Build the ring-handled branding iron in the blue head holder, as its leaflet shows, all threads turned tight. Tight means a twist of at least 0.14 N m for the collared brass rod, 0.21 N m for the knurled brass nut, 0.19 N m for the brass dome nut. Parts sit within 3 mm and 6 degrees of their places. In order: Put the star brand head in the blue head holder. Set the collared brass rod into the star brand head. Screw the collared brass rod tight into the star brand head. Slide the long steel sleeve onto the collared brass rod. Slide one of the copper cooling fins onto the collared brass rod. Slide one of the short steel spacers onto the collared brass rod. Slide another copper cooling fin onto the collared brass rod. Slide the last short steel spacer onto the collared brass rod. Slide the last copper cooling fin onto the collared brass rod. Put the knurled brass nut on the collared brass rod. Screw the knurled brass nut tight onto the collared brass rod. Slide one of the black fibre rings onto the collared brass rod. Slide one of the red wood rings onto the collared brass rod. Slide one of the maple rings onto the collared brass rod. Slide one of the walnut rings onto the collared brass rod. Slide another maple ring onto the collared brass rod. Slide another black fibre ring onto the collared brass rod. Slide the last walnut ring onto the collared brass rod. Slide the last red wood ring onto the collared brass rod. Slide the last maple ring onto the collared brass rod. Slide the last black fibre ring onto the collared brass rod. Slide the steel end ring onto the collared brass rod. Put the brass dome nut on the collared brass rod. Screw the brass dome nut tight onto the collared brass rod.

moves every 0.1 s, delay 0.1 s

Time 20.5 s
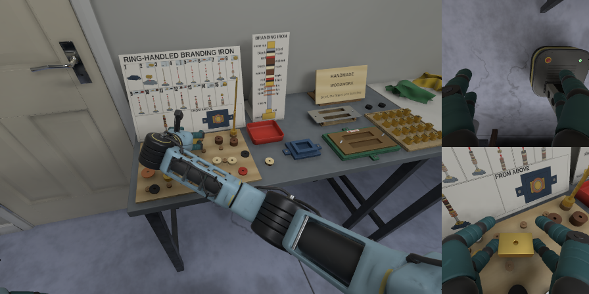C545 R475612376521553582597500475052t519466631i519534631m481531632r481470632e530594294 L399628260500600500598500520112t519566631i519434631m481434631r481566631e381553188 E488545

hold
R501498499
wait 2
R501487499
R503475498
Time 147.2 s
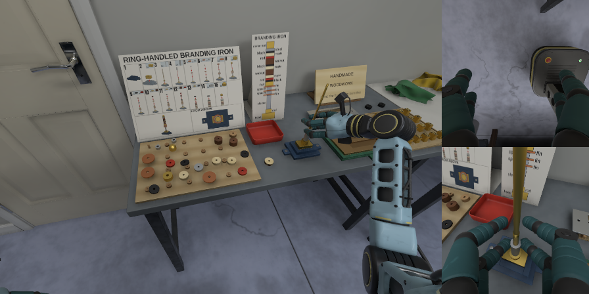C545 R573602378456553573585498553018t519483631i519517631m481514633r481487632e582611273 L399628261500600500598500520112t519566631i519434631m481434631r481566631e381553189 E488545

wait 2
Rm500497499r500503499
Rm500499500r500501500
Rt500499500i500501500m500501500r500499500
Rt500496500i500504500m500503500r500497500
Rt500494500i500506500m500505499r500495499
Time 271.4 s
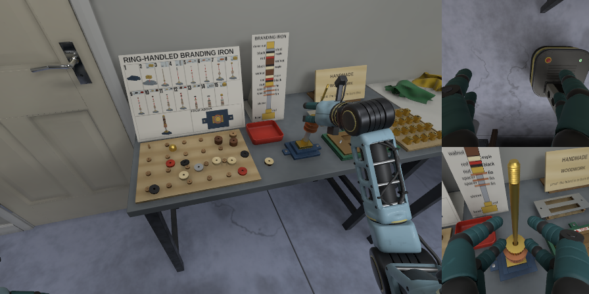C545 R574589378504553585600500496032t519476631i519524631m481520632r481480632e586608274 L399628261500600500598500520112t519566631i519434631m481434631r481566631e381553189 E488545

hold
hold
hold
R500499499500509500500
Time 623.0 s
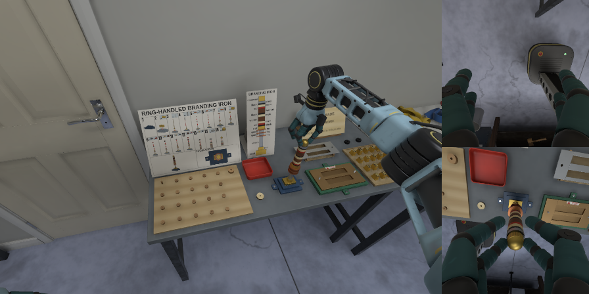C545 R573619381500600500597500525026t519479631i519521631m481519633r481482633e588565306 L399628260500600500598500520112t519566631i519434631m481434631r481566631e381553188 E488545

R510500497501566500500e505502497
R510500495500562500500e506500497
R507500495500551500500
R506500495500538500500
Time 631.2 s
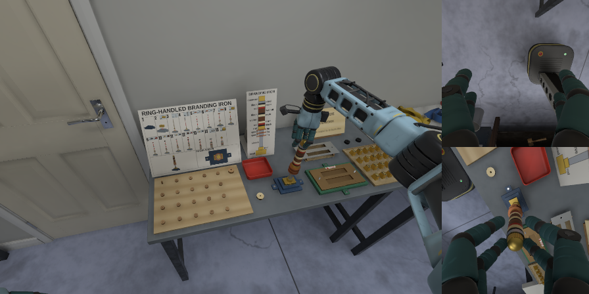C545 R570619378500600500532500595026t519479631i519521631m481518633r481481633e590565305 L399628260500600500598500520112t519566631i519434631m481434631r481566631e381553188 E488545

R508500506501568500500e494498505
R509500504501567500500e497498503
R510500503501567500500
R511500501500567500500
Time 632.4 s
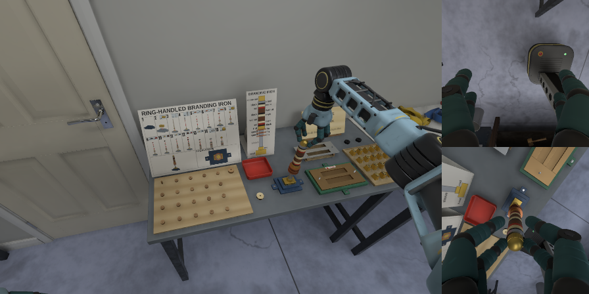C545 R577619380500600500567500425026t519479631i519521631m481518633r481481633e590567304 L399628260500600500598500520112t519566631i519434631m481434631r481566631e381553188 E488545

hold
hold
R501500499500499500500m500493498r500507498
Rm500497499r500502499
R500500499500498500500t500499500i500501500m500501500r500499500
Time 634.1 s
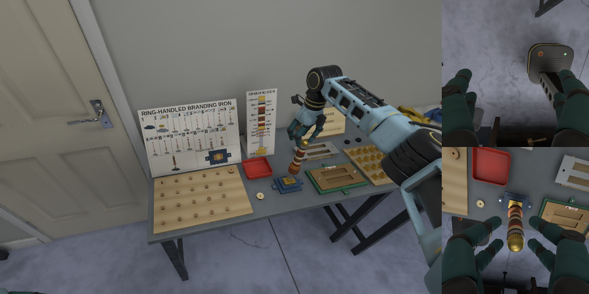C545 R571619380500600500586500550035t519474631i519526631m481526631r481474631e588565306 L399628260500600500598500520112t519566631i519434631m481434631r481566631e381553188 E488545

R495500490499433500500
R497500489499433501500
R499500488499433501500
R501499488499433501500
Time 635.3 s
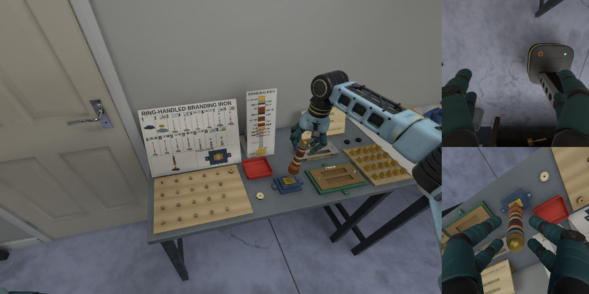C545 R573619372501600500403501523035t519474631i519526631m481526631r481474631e598564300 L399628260500600500598500520112t519566631i519434631m481434631r481566631e381553188 E488545

R511499501500433500500
R510499503500433500500
R509500505500433500500
R507500507500435500500e494496505
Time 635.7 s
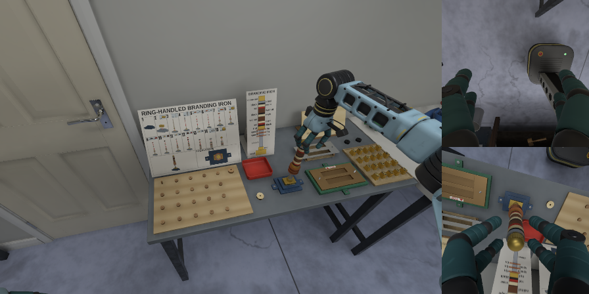C545 R576619372500600500415500447035t519474631i519526631m481526631r481474631e599563299 L399628260500600500598500520112t519566631i519434631m481434631r481566631e381553188 E488545

R505499507500438500500
R503499506500449500500
R502499505500462500500
R501499502500478500500
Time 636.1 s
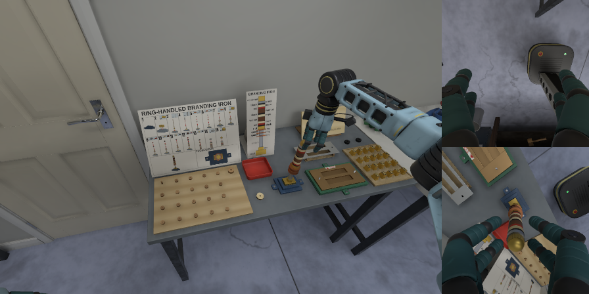C545 R578620375500600500472500404035t519474631i519526631m481526631r481474631e597563301 L399628260500600500598500520112t519566631i519434631m481434631r481566631e381553188 E488545

R500499500501489500500
hold
hold
hold
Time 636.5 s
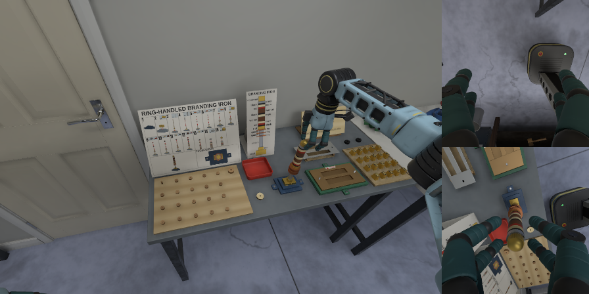C545 R578619376500600500491500400035t519474631i519526631m481526631r481474631e596563301 L399628260500600500598500520112t519566631i519434631m481434631r481566631e381553188 E488545

Rt500505500i500495500m500492500r500508500
hold
Rm500492500r500509500
Rt500501500m500491499r500509499
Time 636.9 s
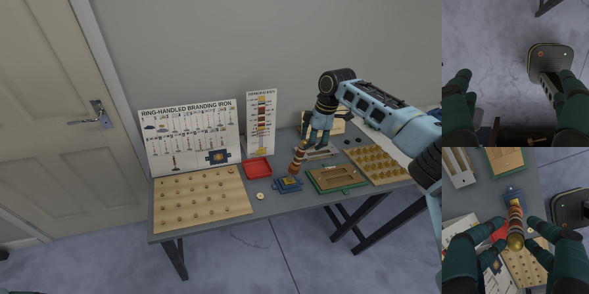C545 R578619376500600500491500400027t519478631i519522631m481520631r481480632e596563301 L399628260500600500598500520112t519566631i519434631m481434631r481566631e381553188 E488545

Rm500491499r500509499
Rm500490499r500510498
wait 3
R500501498500511500500m500491497
R500501496500524500500
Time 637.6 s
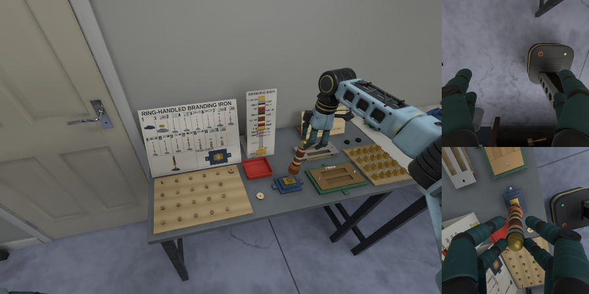C545 R578619376500600500491500400026t519479631i519521631m481519633r481481633e596563301 L399628260500600500598500520112t519566631i519434631m481434631r481566631e381553188 E488545

R499500493500541500500
R497500491500553500500
R495500491500561500500e505500497
R493500492500564500500
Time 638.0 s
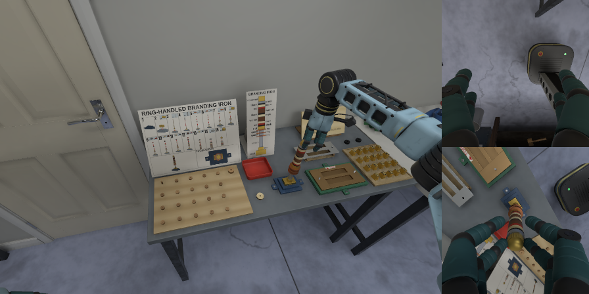C545 R578619374500600500454500411026t519479631i519521631m481519633r481482633e598563300 L399628260500600500598500520112t519566631i519434631m481434631r481566631e381553188 E488545

R492500493500566500500
R491500495500566500500
R491500497500566500500
R490500498500566500500
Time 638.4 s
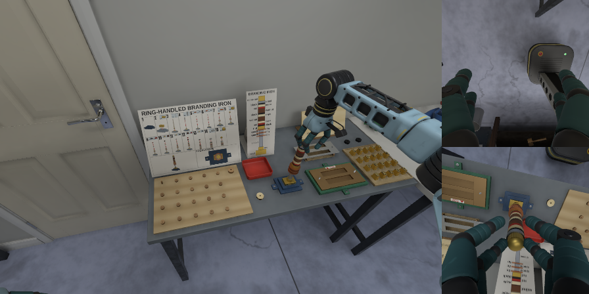C545 R575619372500600501405501468026t519479631i519521631m481519633r481482633e599563299 L399628260500600500598500520112t519566631i519434631m481434631r481566631e381553188 E488545

R490500500500566500500e494502504
R491500502500566500500e492499507
R491500505500566500500
R492500506500567500500
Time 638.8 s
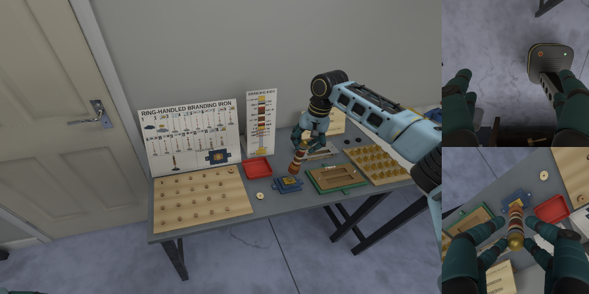C545 R572619372501600500410501544026t519479631i519521631m481519633r481482633e597564300 L399628260500600500598500520112t519566631i519434631m481434631r481566631e381553188 E488545

R494500507501567500500
R496500508501566500500
R498500509501566500500
R500500510501566500500
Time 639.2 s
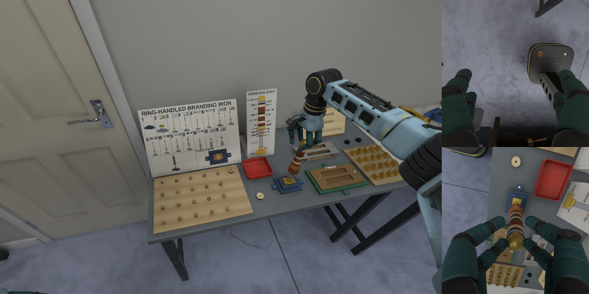C545 R569619375501600499467501595026t519479631i519521631m481519633r481481633e593565303 L399628260500600500598500520112t519566631i519434631m481434631r481566631e381553188 E488545

R501500509501564500500e490499506
R503500508501560500500
R503500506501549500500
R504500504501537500500
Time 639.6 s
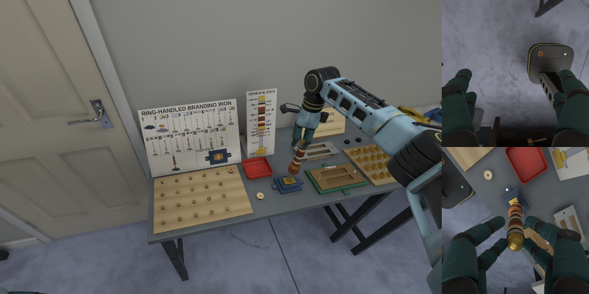C545 R570619378500600499541501591026t519479631i519521631m481518633r481481633e590565305 L399628260500600500598500520112t519566631i519434631m481434631r481566631e381553188 E488545

R503500502501522500500
hold
hold
hold
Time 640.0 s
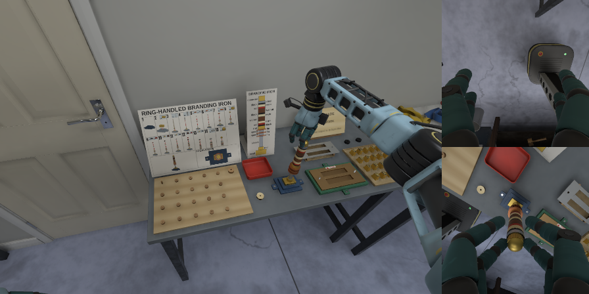C545 R570619380500600500569500573026t519479631i519521631m481518633r481481633e589565305 L399628260500600500598500520112t519566631i519434631m481434631r481566631e381553188 E488545

hold
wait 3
R501500499
hold
hold
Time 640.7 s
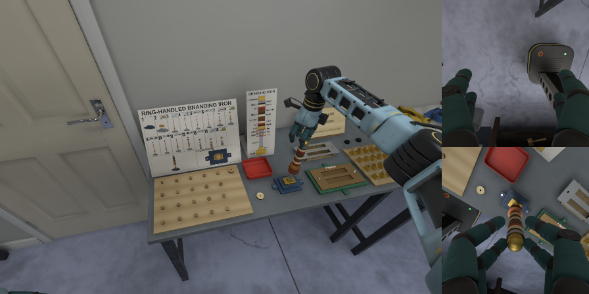C545 R571619380500600500569500573026t519479631i519521631m481518633r481481633e589565305 L399628260500600500598500520112t519566631i519434631m481434631r481566631e381553188 E488545

R501500500500506500500
R502500500500511500500
R502500501500515500500
R503500500500515500500
R502500500500511500500
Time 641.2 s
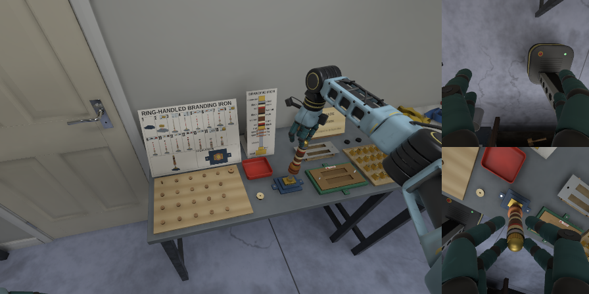C545 R571619380500600500576500565026t519479631i519521631m481518633r481481633e589565306 L399628260500600500598500520112t519566631i519434631m481434631r481566631e381553188 E488545

hold
hold
hold
hold
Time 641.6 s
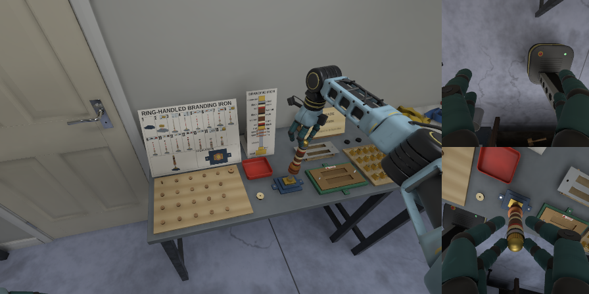C545 R571619380500600499582500558026t519479631i519521631m481518633r481481633e588565306 L399628260500600500598500520112t519566631i519434631m481434631r481566631e381553188 E488545

R501500500500505500500
R502500500500510500500
R503500500501515500500
R503500500501515500500
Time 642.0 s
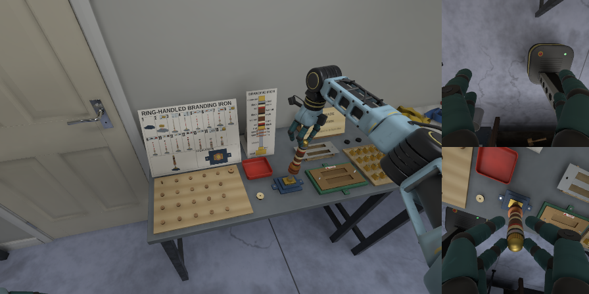C545 R571619380500600499585500552026t519479631i519521631m481518633r481481633e588565306 L399628260500600500598500520112t519566631i519434631m481434631r481566631e381553188 E488545

R503500500500511500500
R502500500500506500500
hold
hold
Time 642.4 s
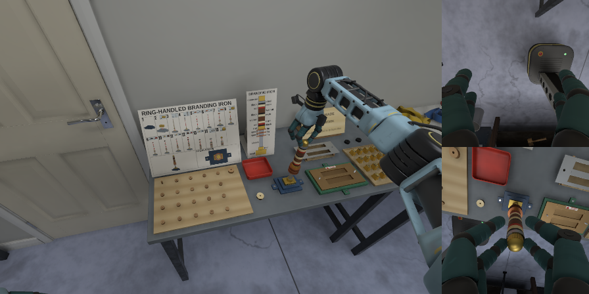C545 R572620381500600500591500542026t519479631i519521631m481518633r481481633e588566306 L399628260500600500598500520112t519566631i519434631m481434631r481566631e381553188 E488545

hold
R501500499500505500500
R502500499500510500500
R503500500500514500500
R503500500500515500500
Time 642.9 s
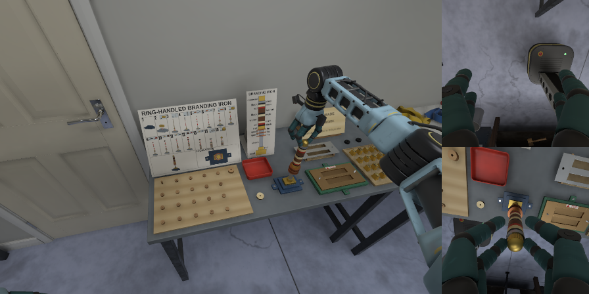C545 R572620381500600500593500537026t519479631i519521631m481518633r481481633e588566306 L399628260500600500598500520112t519566631i519434631m481434631r481566631e381553188 E488545

R502500500501511500500
hold
hold
R501500499500501500500
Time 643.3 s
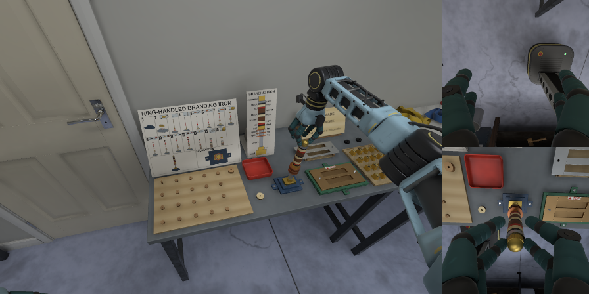C545 R573620381500600500597500524026t519479631i519521631m481518633r481481633e588566306 L399628260500600500598500520112t519566631i519434631m481434631r481566631e381553188 E488545

hold
hold
hold
R502500499500505500500
R503500499500511500500
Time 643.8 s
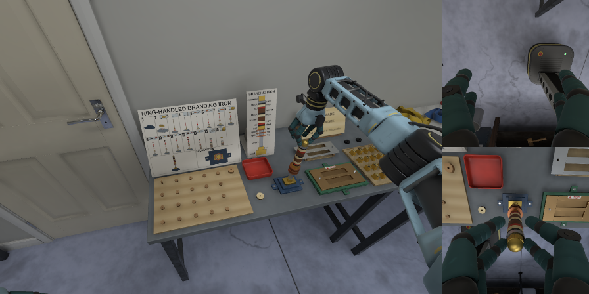C545 R573620381500600500597500523026t519479631i519521631m481518633r481481633e588566306 L399628260500600500598500520112t519566631i519434631m481434631r481566631e381553188 E488545

R503500500500515500500
R503500500500515500500
R502500499500511500500
hold
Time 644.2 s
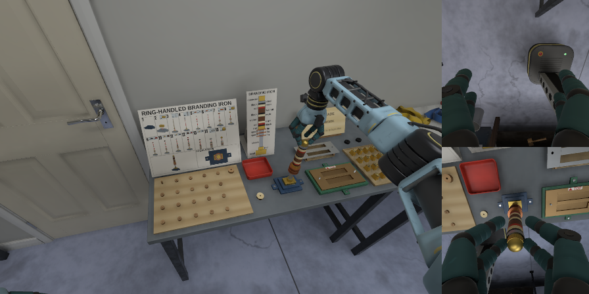C545 R574620381500600499600500508026t519479631i519521631m481518633r481481633e587566306 L399628260500600500598500520112t519566631i519434631m481434631r481566631e381553188 E488545

R501500499
hold
hold
R502500499501505500500e502497500
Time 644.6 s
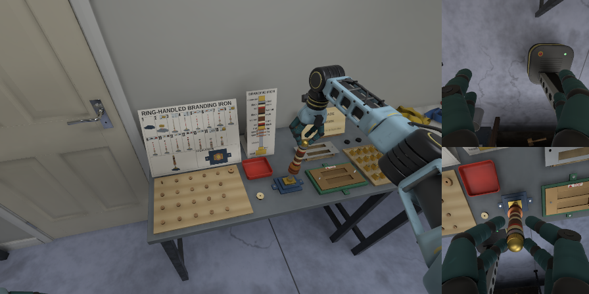C545 R574620381500600499600500505026t519479631i519521631m481518633r481481633e587566306 L399628260500600500598500520112t519566631i519434631m481434631r481566631e381553188 E488545

R503500499501511500500
R503500499500515500500
R503500499500515500500
R502500499500511500500
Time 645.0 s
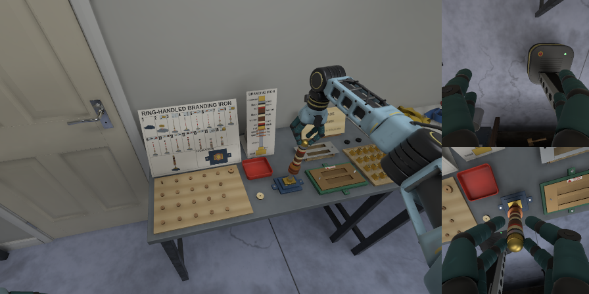C545 R574620381500600500600500493026t519479631i519521631m481518633r481481633e588565306 L399628260500600500598500520112t519566631i519434631m481434631r481566631e381553188 E488545

hold
hold
hold
hold
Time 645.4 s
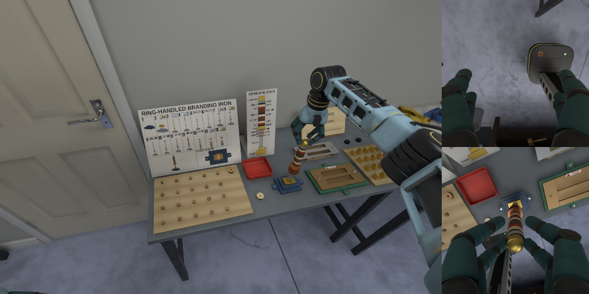C545 R574620381500600500599500486026t519479631i519521631m481518633r481481633e588565306 L399628260500600500598500520112t519566631i519434631m481434631r481566631e381553188 E488545

R502500498500505500500
R503500498500510500500
R503500498500515500500
R503499498500515500500
R502499498501511500500
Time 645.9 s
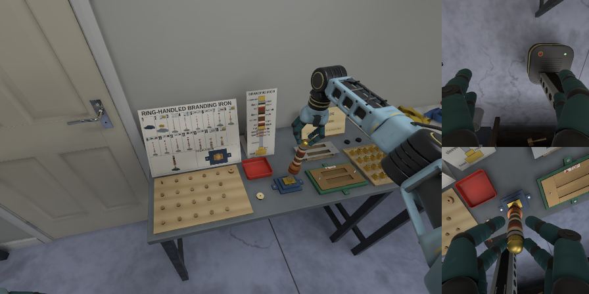C545 R575620381500600499597500477026t519479631i519521631m481518633r481481633e588566306 L399628260500600500598500520112t519566631i519434631m481434631r481566631e381553188 E488545

hold
hold
R500500499
hold
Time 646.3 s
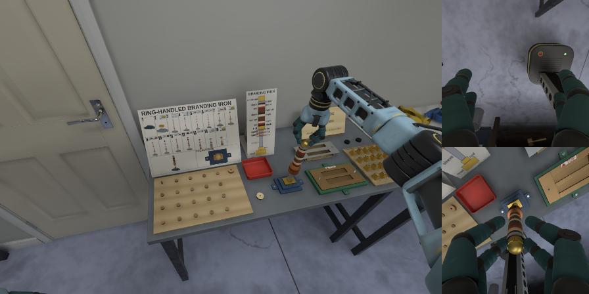C545 R576620381500600500595500468026t519479631i519521631m481518633r481482633e589566305 L399628260500600500598500520112t519566631i519434631m481434631r481566631e381553188 E488545

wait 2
Rm500496499r500505499
Rm500499500r500499500
Rt500498500i500502500m500502500r500498500
Rt500495500i500505500m500504500r500496500
Rt500492500i500508500m500512499r500488499
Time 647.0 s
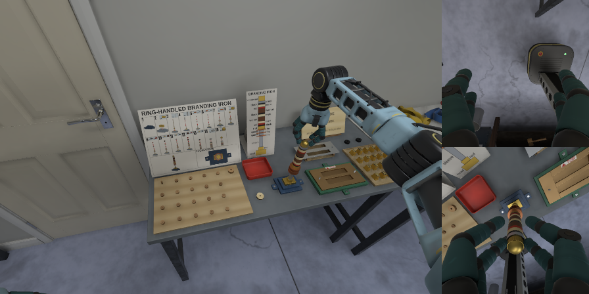C545 R576620381500600500595500468028t519478631i519522631m481520633r481480633e589566305 L399628260500600500598500520112t519566631i519434631m481434631r481566631e381553188 E488545

Rt500495500i500505500m500510499r500488498
Rm500505499r500494499
Rr500500499
Rm500499499
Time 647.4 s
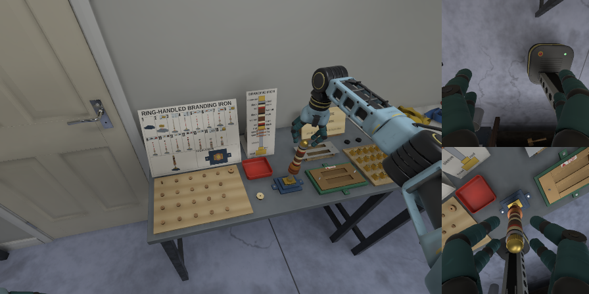C545 R576620381500600500595500468039t519472631i519527631m481529632r481471632e589566305 L399628260500600500598500520112t519566631i519434631m481434631r481566631e381553188 E488545

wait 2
R499500498502495500500
R498500497505488499500r500501500
R497501496508480499500
R497501495510474499500
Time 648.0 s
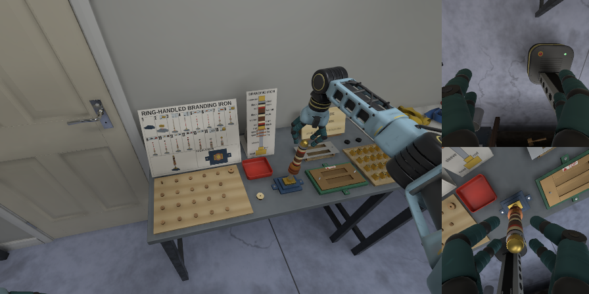C545 R575620381501600502596500473039t519472631i519527631m481528631r481472631e590566304 L399628260500600500598500520112t519566631i519434631m481434631r481566631e381553188 E488545

R497502494512470500500
R497502494513469500500
R498502494513468502500
R498502494512468503500e523498480
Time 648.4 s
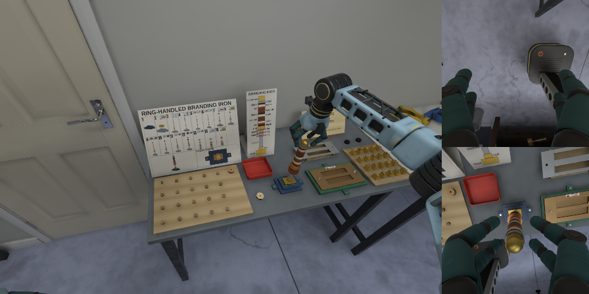C545 R574621380498598518600500510039t519472631i519527631m481528631r481472631e598568298 L399628260500600500598500520112t519566631i519434631m481434631r481566631e381553188 E488545

R499502493512468504500
R500502493512468506500
R502502493511468507500
R503502494511468508500
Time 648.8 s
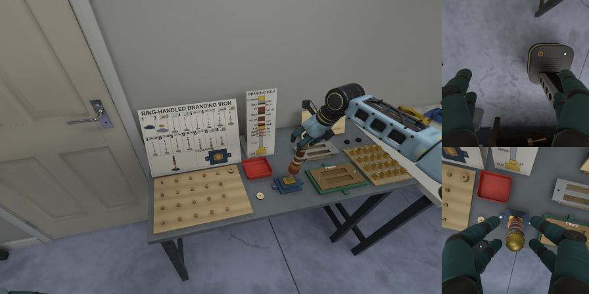C545 R573621378487595527591500542039t519472631i519528631m481528631r481472631e606567291 L399628260500600500598500520112t519566631i519434631m481434631r481566631e381553188 E488545

R504502495510468509500
R504503496510468510500
R505503497509469511500
R505502497508470511500
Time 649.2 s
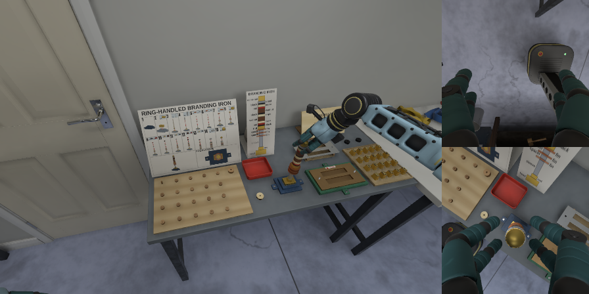C545 R573622377465589530565501576039t519472631i519528631m481528631r481472631e610568286 L399628260500600500598500520112t519566631i519434631m481434631r481566631e381553188 E488545

R504501498506475509500
R503501498504481506500
R501501498503489504500
hold
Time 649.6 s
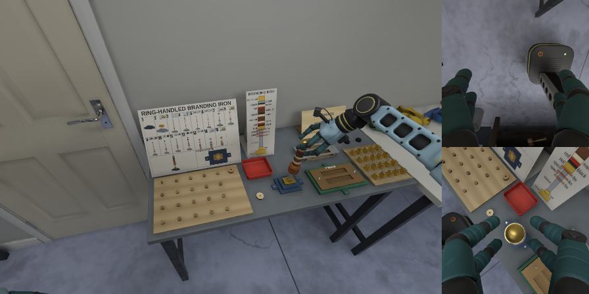C545 R574623376449583523542500591039t519472631i519528631m481528631r481472631e609570287 L399628260500600500598500520112t519566631i519434631m481434631r481566631e381553188 E488545

hold
hold
hold
Rt500506500i500494500m500495500r500505500
hold
